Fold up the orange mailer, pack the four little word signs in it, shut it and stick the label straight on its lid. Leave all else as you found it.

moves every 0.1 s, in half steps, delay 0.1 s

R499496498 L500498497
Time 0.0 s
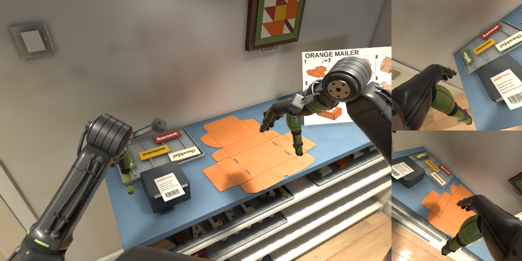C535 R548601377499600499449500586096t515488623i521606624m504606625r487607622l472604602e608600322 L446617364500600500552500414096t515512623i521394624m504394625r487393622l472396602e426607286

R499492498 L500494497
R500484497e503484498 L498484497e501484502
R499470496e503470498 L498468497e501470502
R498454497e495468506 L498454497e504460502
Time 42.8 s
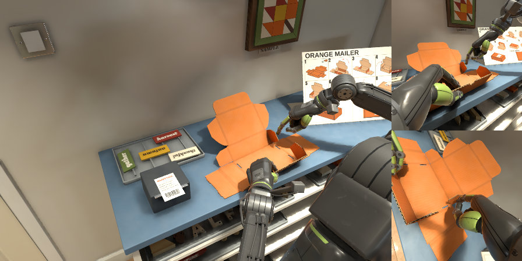C535 R588638436510599495412511545000t533578594i529610621m506540564r490537559l478537555e674611408 L554647393554567551523547415000t515458624i520445626m505447625r488450621l473450610e511622276

R531472527489500481500
R511488509497500492500
hold
hold
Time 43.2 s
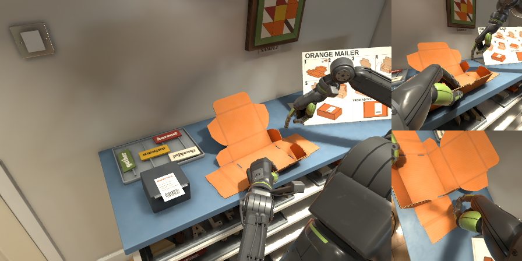C535 R592635439518598491413520545000t533578594i529610621m506540564r490537559l478537555e673607411 L554647393554567551523547415000t515458624i520445626m505447625r488450621l473450610e511622276

hold
Rt500499501
Rt500490512i498499501m500499507r500499502
Rt495463529i496498502m500504531r500497517l502496507
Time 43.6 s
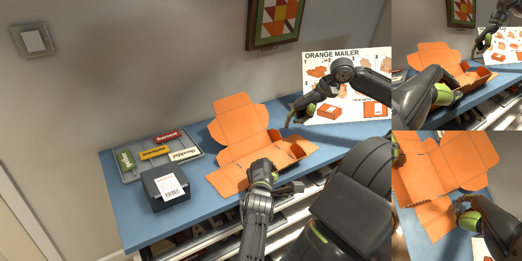C535 R592635439518598491413520545000t533576597i528610621m506539566r490537559l478537555e673607411 L554647393554567551523547415000t515458624i520445626m505447625r488450621l473450610e511622276

Rt490435530i494496503m499527553r498516551l501500532
Rt486426516i494496502m498559550r497555559l497529551
Rt487446501m499554527r497570539l492567538
Rt491471495m500532506r499552510l494564513
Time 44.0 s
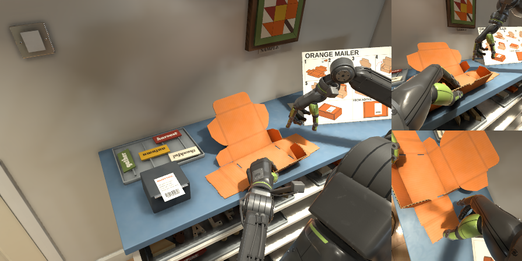C535 R592635439518598491413520545084t519499626i521606624m504589626r487584623l474566609e673607411 L554647393554567551523547415000t515458624i520445626m505447625r488450621l473450610e511622276

Rt496489497m500517499l499533496
Rr500507499l500511495
Rl500505497 Lr500502499
Rm500502500
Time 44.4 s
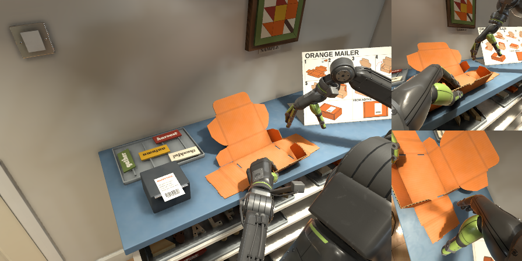C535 R592635439518598491413520545096t515488623i521606624m504606625r487607622l472603603e673607411 L554647393554567551523547415000t515458624i520445626m505447625r488450621l473450610e511622276

R510496503498510511500 L500498500
R519494506496522530500 L500492500
R526494509494528541500 L499490498500502500500
R529494509493530542500 L499494496500504500500
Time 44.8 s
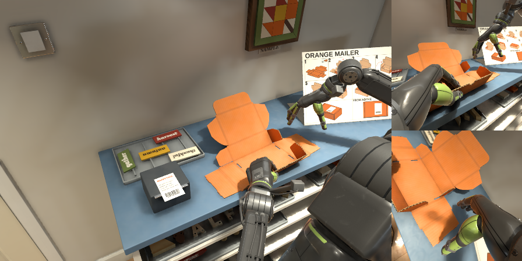C535 R595635441499599487417506556096t515488623i521606624m504606625r487607622l473601604e681610405 L554647393554567551522546414000t515458624i520445626m505447625r488450621l473450610e510622276

R529494509493532542500 L497498492500508500500
R526496509494532541500 L496498491500510500500
R523496508494532541500 L494498492500510500500
R525496507494532541500 L495500493500508500500
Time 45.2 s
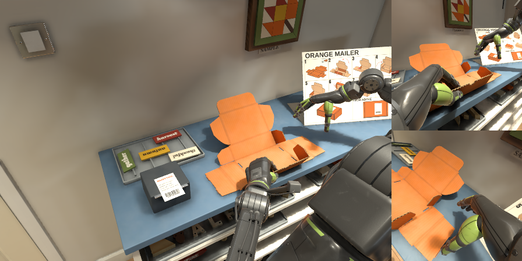C535 R599634443466593487434486574096t515488623i521606624m504606625r487607622l473601604e694614393 L553646391557567547517547413000t515458624i520445626m505447625r488450621l473450610e503616278

R525496507494530541500 L497504495
R523498506494530541500 L500510497
R517498503495522528500 L502510499
R507500503496510512500
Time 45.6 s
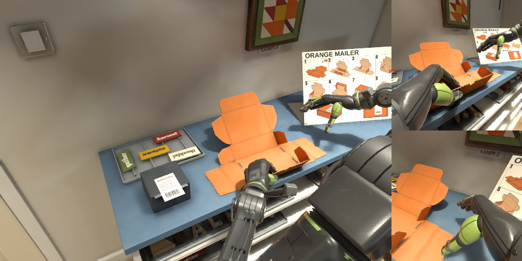C535 R603633444440580494457474586096t515488623i521606624m504606625r487607622l473601604e700618380 L553647391558567547516547413000t515458624i520445626m505447625r488449621l473450610e501615279

R500498503500502503500
hold
hold
hold
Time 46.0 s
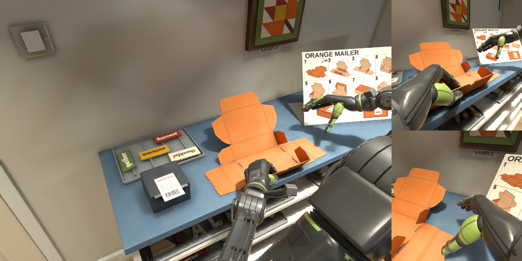C535 R603633445439579494458474587096t515488623i521606624m504606625r487607622l473601604e700619379 L553647391558567547515547413000t515458624i520445626m505447625r488449621l473450610e501615279

hold
R498502501
hold
hold
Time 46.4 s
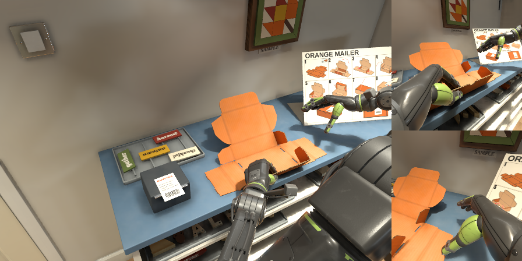C535 R603633445439579494458474587096t515488623i521606624m504606625r487607622l473601604e700619379 L553647391558567547515547413000t515458624i520445626m505447625r488449621l473450610e501615279

hold
R511508495501502504500 L498494501494500499500
R520518491501502512500 L498482504490500497500
R524528496500500517500 L497474507487500495500
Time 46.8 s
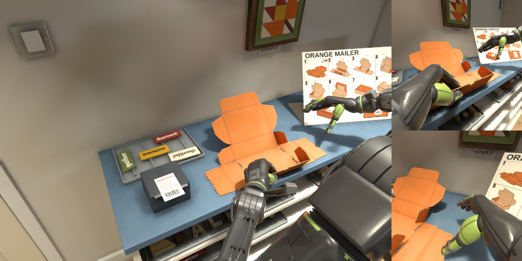C535 R605635444436577495460472587096t515488623i521606624m504606625r487607622l473601604e702619376 L553646391559568544516544412000t515458624i520445626m505447625r488449621l473450610e500614279

R522534504499496520500 L497472507485502493500
R519538506501494519500 L496472508483502493500
R515538507502496516500 L494476509483500493500
R507540503500500510500 L496482508485500493500
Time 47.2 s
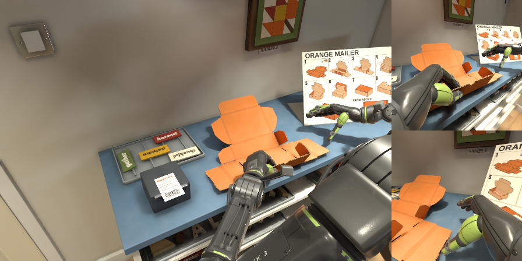C535 R609643445427568493461466586096t515488623i521606624m504606625r487607622l473601604e706616374 L552641393563569536518532407000t515458624i520445626m505447625r488449621l473450610e496611284

R497538500 L498486504489500495500
R485526493 L498492501
R475508488
R471498486 L500500500503500500500
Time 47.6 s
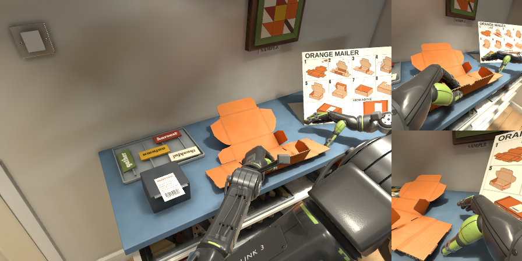C535 R606648443425566493462466586096t515488623i521606624m504606625r487607622l473601604e703619372 L552639393564569533519527406000t515458624i520445626m505447625r488449621l473450610e494610285

R471494486 L500504497504500502500
R471488491497498502500 L503512493511500505500
R469482495493496505500 L506520491515500507500
R470476499488496511500 L508528490517500507500
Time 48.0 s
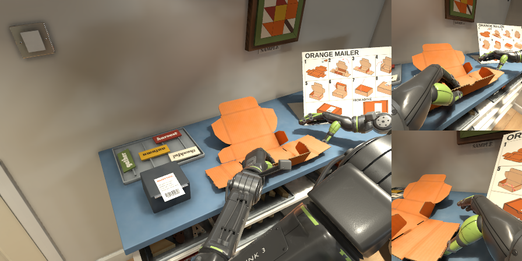C535 R600646442425565491461467586096t512488623i521606624m504606625r487607622l473601604e700621374 L552642392562569538518535408000t514458624i519445626m505447625r488449621l473450610e496612283

R470472502485494513500t504500500 L508532490520500508500
R471474504485496510500 L507528493517500507500
R473480504487498506500t504500500 L504520495511500505500
R482490503491500504500t504500500 L503512498
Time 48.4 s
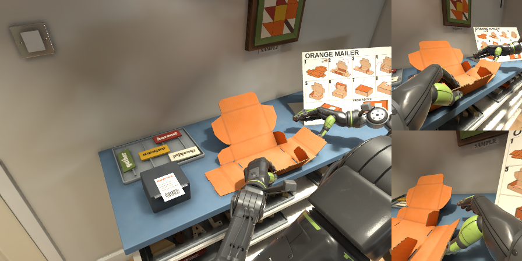C535 R594641442420558482460473588096t514487623i521606624m504606625r487607622l473601604e696622378 L553647391558567546516546413000t515458624i519445626m505447625r488450621l473450610e500615279

R493496500497500502500 L502506499501500502500
hold
hold
hold
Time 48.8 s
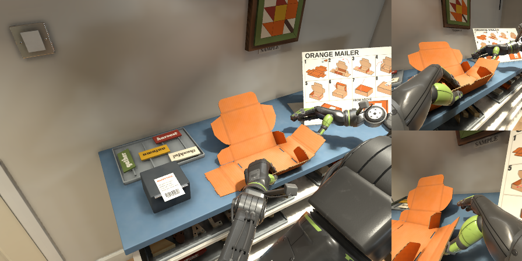C535 R593640442420557481460474588096t516487623i521606624m504606625r487607622l473601604e696622378 L553647391558567547516547413000t515458624i519445626m505447625r488450621l473450610e501615279

Rt502501500
hold
hold
Rt503501500
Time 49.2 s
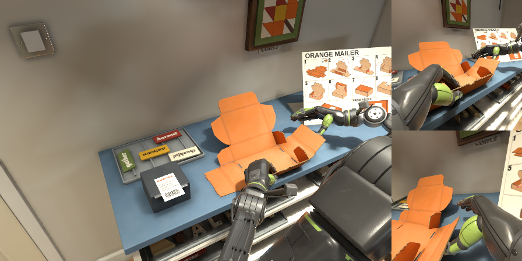C535 R593640442420557481460474588096t516488622i521606624m504606625r487607622l473602604e696622378 L553647391558567547516547413000t515458624i519445626m505447625r488450621l473450610e501615279

Rt503502500
Rt503503501
Rt503503501
Rt502502501
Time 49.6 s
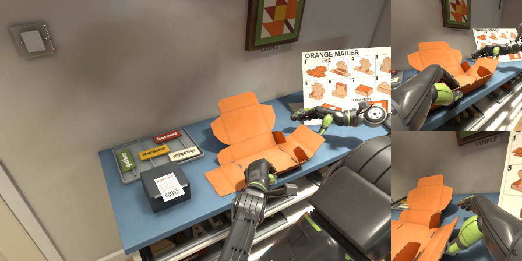C535 R593640442420557481460474588096t517490623i521606624m504606625r487607622l473602604e696622378 L553647391558567547516547413000t515458624i519445626m505447625r488450621l473450610e501615279

Rt500502500
hold
hold
hold
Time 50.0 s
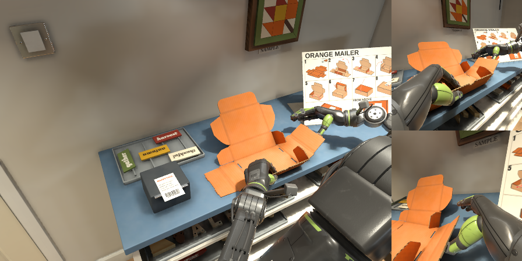C535 R593640442420557481460474588096t516491623i521606624m504606625r487607622l473602604e696622378 L553647391558567547516547413000t515458624i519445626m505447625r488450621l473450610e501615279

Rt501501500
hold
hold
hold
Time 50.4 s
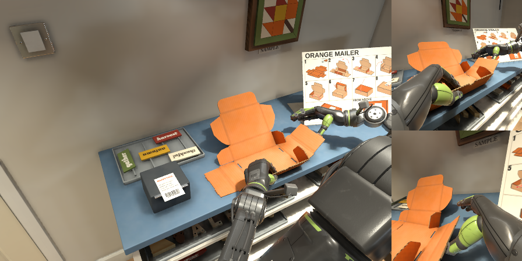C535 R593640442420557481460474588096t516492622i521606624m504606625r487607622l473602603e696622378 L553647391558567547516547413000t515458624i519445626m505447625r488450621l473450610e501615279

hold
hold
hold
hold
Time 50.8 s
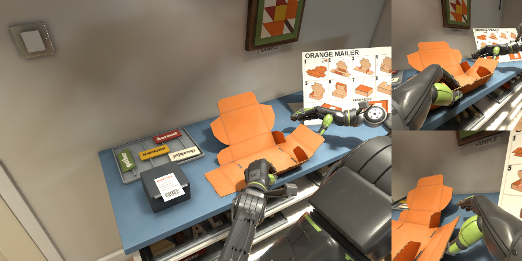C535 R593640442420557481460474588096t516492622i521606624m504606625r487607622l473602603e696622378 L553647391558567547516547413000t515458624i519445626m505447625r488450621l473450610e501615279

Lm500507497r500501500
hold
hold
Lm500506497r501503499
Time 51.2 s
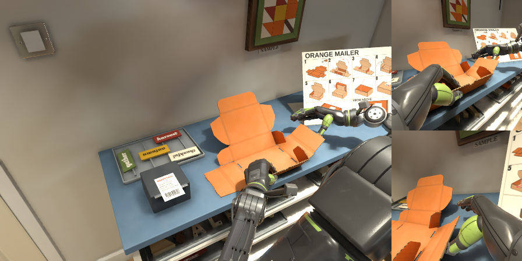C535 R593640442420557481460474588096t516492622i521606624m504606625r487607622l473603603e696622378 L553647391558567547516547413000t515458624i519445626m504447625r488449621l473450610e501615279

hold
hold
hold
Lt500468483m500505498r500502499
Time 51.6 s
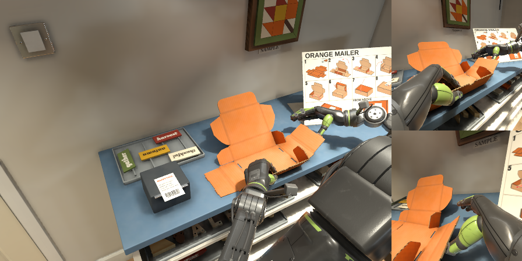C535 R593640442420557481460474588096t516492622i521606624m504606625r487607622l473603603e696622378 L553647391558567547516547413000t515458624i519445626m504447625r488450621l473450610e501615279

R495500506497498500500
R479502519490492497500
R467502530485486496500
R461500532485482496500
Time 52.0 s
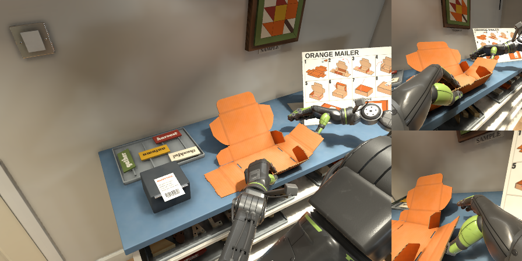C535 R589641445422556473455480587096t515491622i521606624m504606625r487607622l473603603e691622384 L553647391558567547516547413000t515458624i519445626m503447625r488449621l473450610e501615279

R461500532485482496500
R463502531485484496500
R462502522485482496500 L500504497
R456502504482478498500
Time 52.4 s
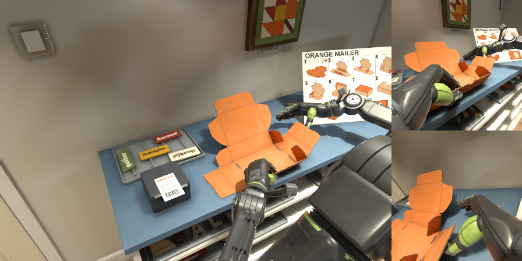C535 R581642451429554455442491581096t515491622i521606624m504606625r487607622l472603603e678621395 L553647391558567547516547413000t515458624i519445626m503447625r488450621l473450610e501615279

R452502487484476502500
R453502479488480504500
R459504477492486506500
R465506478495494506500
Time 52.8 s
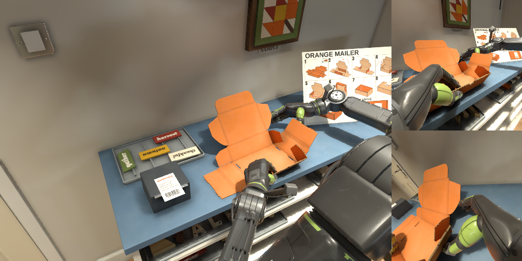C535 R572643447435547440431497572096t515491622i521606624m504606625r487607622l472603603e667620400 L553647391558567547516547413000t515458624i519445626m503447625r488450621l473450610e501615278

R477504477495500506500i501500500
R495502472496502505500
R506500467497500502500
R512500465497500502500
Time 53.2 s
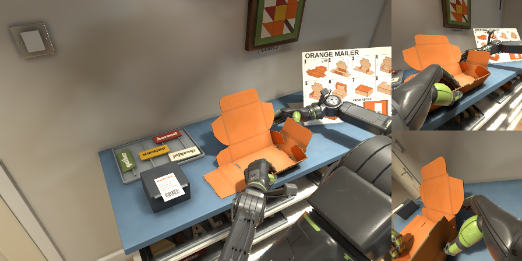C535 R569643441434543438430497572096t515492622i521605624m504606625r487607622l472603603e667623397 L553647391558567547516547413000t515458624i519445626m503447625r488450621l473450610e501615278

R513500466495500503500 L500504500494502499500t499468483i500523489r500501500
R511500468 L499502506488500496500
R509500467497500502500 L495500511483496493500
R510502466495500503500 L495500513480496492500
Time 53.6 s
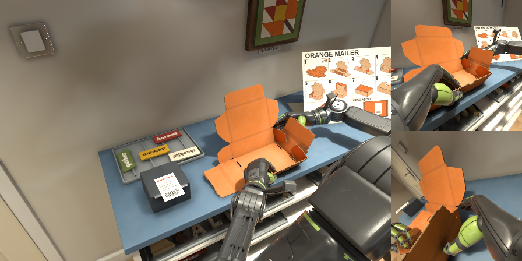C535 R572643434434540437430497572096t515492622i521605625m504606625r487607622l472603603e672625393 L552647392559568543518541411000t515458624i520445626m503447625r488449621l473450610e501615280

R510500469490502502500 L496500515480496492500
R510496476482504503500 L496500515480496492500
R509494481472504502500e519500492 L496500515480496492500i499521490r500503499
R508492487467506499500t502500500i499501499 L495500513480496492500
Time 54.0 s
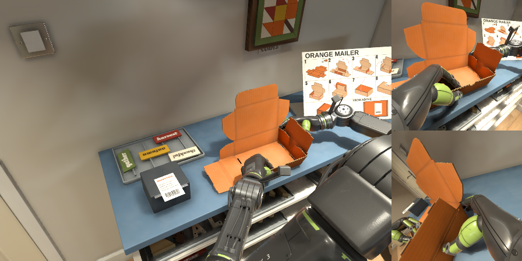C535 R574642429431530434432505573096t515492622i521605624m504606625r487607622l472603603e676626389 L551646394562570536523527407000t514458624i521446626m503446625r488448622l473450610e499615284

R506488491468508493500 L496502512481496494500
R504484495473508490500 Li498519491m501505498r501505498
R499484496479510491500t502500500 L501502502
R494488495488510494500i501504499
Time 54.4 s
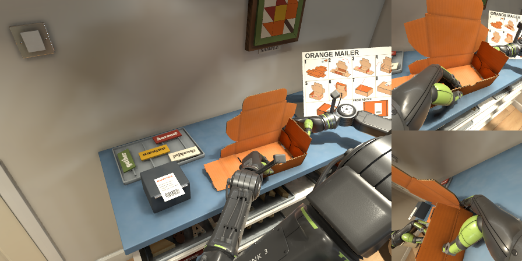C535 R575639428428520433438524574096t516492622i520603625m504606625r487607622l472603603e680624390 L551646396564571531526519405000t515458624i523446626m503446625r488448622l473449610e499616287

R490496492495510496500 Lt500468483i497517492l500501499
R488500489500510500500
R486502488502510503500i500501499r501499500
R485506486505508504500 Li494514494l501501500
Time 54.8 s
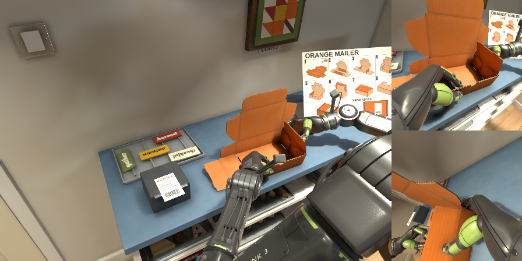C535 R572639427424520438443526578096t515491622i521605624m504606625r487607622l473603603e681625388 L550646396563571531526518405000t515459625i526447625m504447625r488448622l473450609e499616287

R484508484508508504500
R485512486510508508500l499501499 Lt500467482i495515493r501506497
R489514488513506508500 Lt501467483i498519491m501506497
R495516489514506510500l499501499
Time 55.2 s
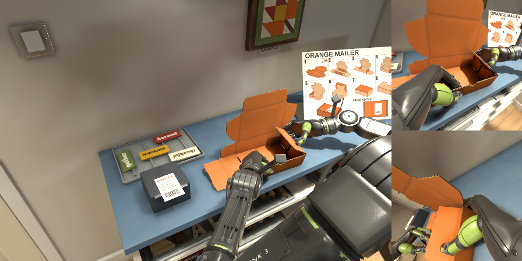C535 R571640426420520443446519582096t520491622i521603625m504606625r488607622l472604603e680627385 L551646396563571531526519405000t514458624i521446626m503446625r488448622l473450609e499616287

R498516490515508504500t495501500i501504498 Lt502468483i499520490
R503512490513512494500t493501500l499503498
R507506493511516485500t492501500i500505498
R510502493512520482500t491501500 Li498518491l500501499
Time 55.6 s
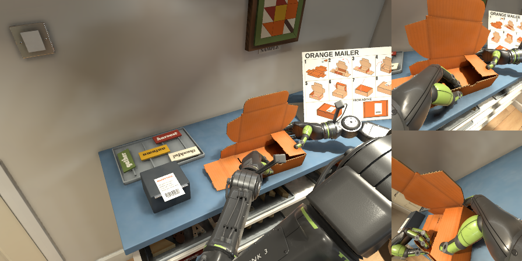C535 R571642426417527452454512588096t521492622i521605625m504606625r488607622l472602603e683628382 L551646396564571531526519405000t514458624i522446625m504446625r488448622l473450609e499616287

R512500496512520482500l500503499
R510500498512520482500t492500500
R510498500512520479500 Li500520490
R512500499512520479500t492499500
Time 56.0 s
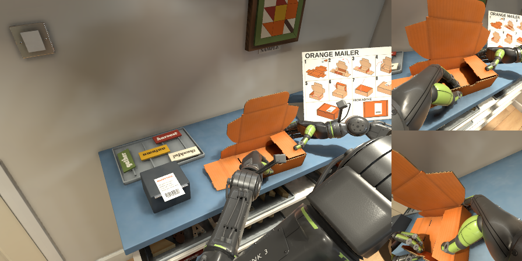C535 R573642426415542467469511594096t518493623i521606624m504606625r488607622l472605602e685629378 L551646396564571531526519405000t514458624i519446625m504446625r488448622l472450609e499616287

R510500500510518483500
Rt493500499i501503499l500499501
R503504500t493500499
R503504500503500498500i501502499l500499500
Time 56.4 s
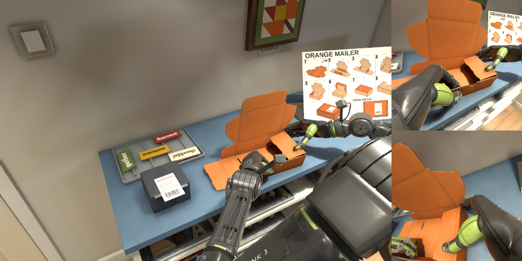C535 R574642426416549475477510597096t516494623i521608623m504606625r488607622l472604602e683632373 L551646396564571531526519405000t514458624i519446625m504446625r488448622l472450609e499616287

hold
hold
Ri500499500 Lt503468484m500507497
Ri500499501
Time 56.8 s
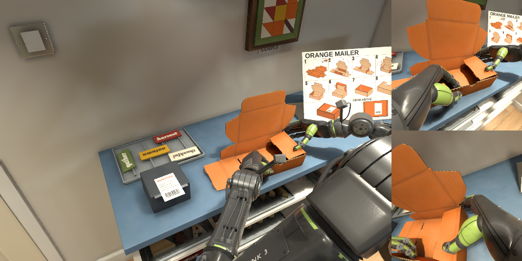C535 R574641427416549476478509597096t516494623i521608623m504606625r488607622l473601604e683632373 L551646396564571531526519405000t514458624i519446625m504446625r488448622l472450609e499616287

Ri500499501
Ri500498501
Li500520491m501506498l500501500
Rt495499499i501497501
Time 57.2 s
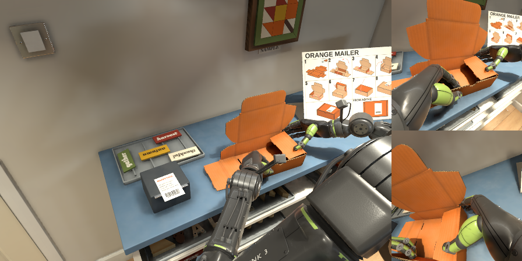C535 R575641427416549476478509597096t516494623i521606624m504606625r488607622l473601604e683632373 L551646396564571531526519405000t514458624i520446625m503446625r488448622l472450609e499616287

hold
Ri501500500
Rt495500500 Lt503468483i499519491m501506496
hold
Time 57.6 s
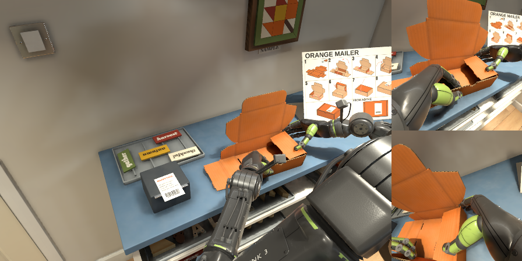C535 R575641427416549476478509597096t515493622i521604625m504606625r488607622l473601604e683632373 L551646396564571531526519405000t514458624i521446625m504446625r488448622l472450609e499616287

Ri501501500
Li500521490m500507497r501507497
R500504500i501501499
Li500520491
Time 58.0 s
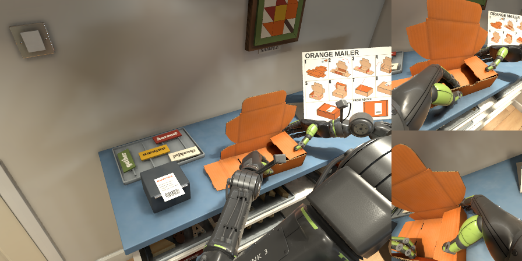C535 R575642427416549476478509597096t515493623i521605624m504606625r488607622l473601604e683632373 L551646396563571531526519405000t515458624i522446626m503446625r488448622l472450609e499616287

Ri501502499 Li497517492m501506497
Ri500501500
Rt496499499i500501500 Lt504469484i501521490
Li502523489
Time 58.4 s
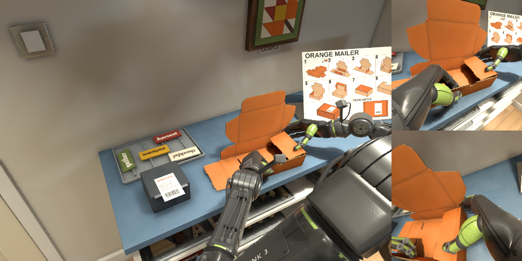C535 R575642427416549476478509597096t515494623i521607624m504606625r488607622l473601604e683632373 L551646396564571531526519405000t514458624i518446625m504446625r488448622l472450609e499616287

hold
Rt496499500i500499500 Lt502469484i499519491m500507497
Li498517493
Ri500499500l499503498
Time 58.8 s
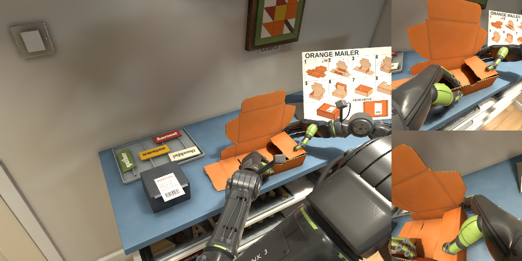C535 R575642427417550476478509597096t515493623i521606624m504606625r488607622l473601604e683632373 L550646396563571531526519405000t517458624i524446626m503447625r488449622l472450609e499616287

Ri501498501 Li496515494m501505498
Rt497500500i501497501 Li493512495m501504498
Ri501496501 Lt499468483i494513494
Ri500496501 Lt500469484i496517492m501506497l501500500
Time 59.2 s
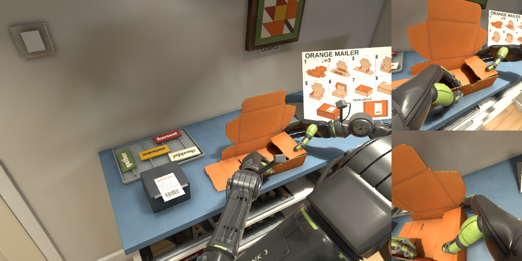C535 R575642427417550476478509597096t516492623i521604624m504606625r488607622l473601604e683632373 L551646396563571531526519405000t516457624i522444626m503446625r488449622l472450609e499616287

Ri500496501 Li497520491r501507496
Ri500495501
Ri500495502
Ri500495502 Li494515494r501505497
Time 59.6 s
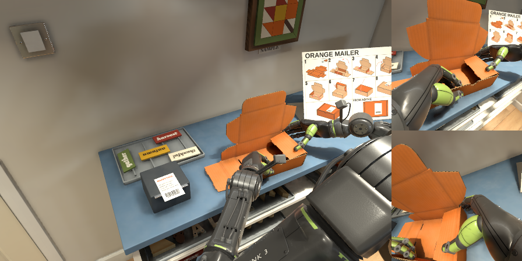C535 R575642427417550476478509597096t516492623i521600625m504606625r488607622l473601604e683632373 L551647396563571531526518405000t517458624i526446626m504447625r488449621l473450609e499616287

Ri500494502
Lt499469484i495516493m500506497
Li498520490m500507496
L500502500
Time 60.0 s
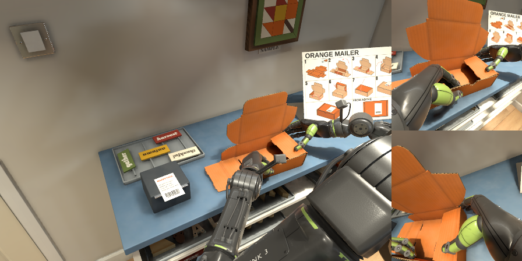C535 R575642427417550476478509597096t516491623i521599626m504606625r488607622l473601604e683632373 L551646396564571531526519405000t516457624i522445626m503447625r488449621l473450609e499616287

Lm501506497
hold
Ri501496501
Rt496502500
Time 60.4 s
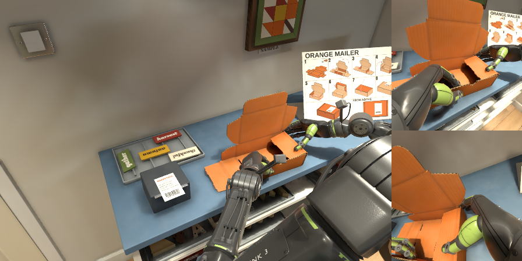C535 R575642427417550476478509597096t516491623i521599626m504606625r488607622l473601604e683632373 L551646396564571531526519405000t516458624i522445626m503447625r488449621l473450609e499616287

Ri501497500
Ri500497500
hold
Ri500495502
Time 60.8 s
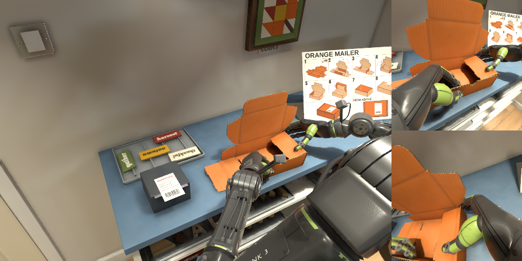C535 R575642427417550476478509597095t516492623i521598626m504606625r488607622l473601604e683632373 L551646396564571531526519405000t516458624i522445626m503447625r488449621l473450609e499616287

Ri500495502
Ri500496501
hold
Ri500497500
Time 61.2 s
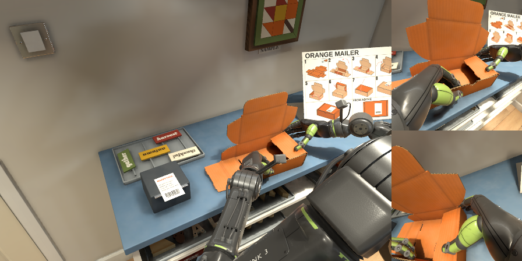C535 R575642427417550476478509597096t516491623i521598626m504606625r488607622l473602604e683632373 L551646396564571531526519405000t516458624i522445626m503447625r488449621l473450609e499616287

Ri500498500
hold
Ri500496501
L500500500t499480491i498513495m501504498r500503498
